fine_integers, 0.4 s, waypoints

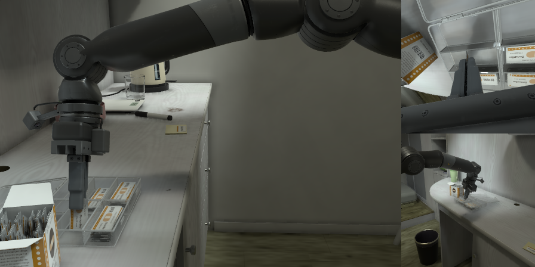R 576 606 45, -24 24 -94, 67 -66 -34, 2. Camera -20 871 332, 72 -63 -28, -66 -75 -1
57576,60649,4523,-26010,-10783,1910,166

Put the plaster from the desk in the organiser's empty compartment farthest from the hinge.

58626,59723,3523,-26011,-10787,1897,366
